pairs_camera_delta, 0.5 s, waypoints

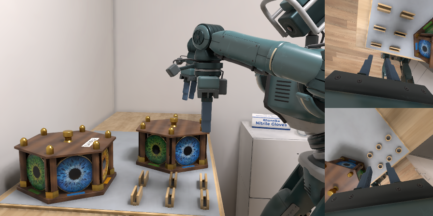R 107 -47 1310, -14 96 25, 58 -13 80, 40. L 106 42 771, -1 99 16, 9 -16 98, 36. Base. Camera 373, 1 -99 -17

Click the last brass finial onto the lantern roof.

R: position x=+16 y=-8 z=+32 rotation rx=-5.4 ry=+1.0 rz=-7.4 | L: position x=+0 y=+0 z=+0 | base forward=+0 left=+0 turn_left=+0.0
